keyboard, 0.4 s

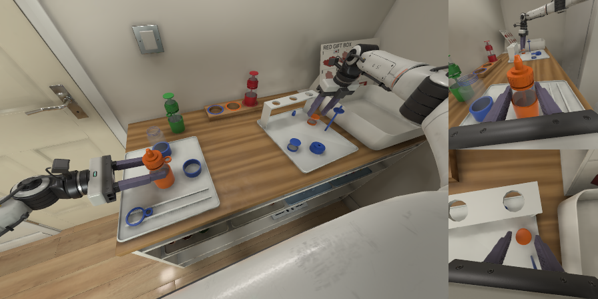R 438 415 596, -2 98 20, 100 0 10, 58. L -205 391 271, 85 27 46, 48 0 -88, 56. Base. Head -20 49. Camera 1340, 0 75 66, 100 0 0

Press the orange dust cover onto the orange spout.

R> a1 f31 s1 L> x10
